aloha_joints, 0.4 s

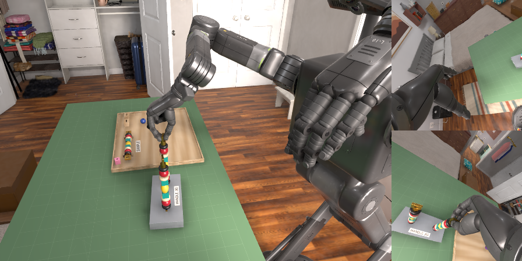R joints 120 51 -111 121 69 -86 98, 457 -238 213, 0 1 -100, 87 -49 0, 0, tips 15 38 124, 23 53 125, 5 53 125, -9 41 57, -21 40 52. L joints 131 54 -76 113 98 -104 60, 363 218 439, 0 0 -100, -100 0 0, 96, tips 15 12 123, 21 -106 124, 4 -106 125, -13 -107 122, -28 -104 102. Torso joints 321. Base. Camera 665 437 643, -37 -78 -51, -91 43 0
[2.283, 0.944, -1.333, 1.977, 1.708, -1.815, 1.052, 1.00, 0.015, 0.012, 0.123, 0.021, -0.106, 0.124, 0.004, -0.106, 0.125, -0.013, -0.107, 0.122, -0.028, -0.104, 0.102, 2.098, 0.894, -1.943, 2.104, 1.209, -1.504, 1.709, 0.00, 0.015, 0.038, 0.124, 0.023, 0.053, 0.125, 0.005, 0.053, 0.125, -0.009, 0.041, 0.057, -0.021, 0.040, 0.052, 0.321, 0.000, 0.000, 0.000]

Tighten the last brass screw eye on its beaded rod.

[2.283, 0.944, -1.333, 1.979, 1.708, -1.814, 1.054, 1.00, 0.015, 0.012, 0.123, 0.021, -0.106, 0.124, 0.004, -0.106, 0.125, -0.013, -0.107, 0.122, -0.028, -0.104, 0.102, 2.078, 0.764, -1.939, 2.019, 1.298, -1.711, 2.043, 0.00, 0.017, 0.058, 0.115, 0.021, 0.044, 0.120, 0.005, 0.043, 0.119, -0.010, 0.044, 0.055, -0.021, 0.042, 0.051, 0.321, 0.000, 0.000, 0.000]
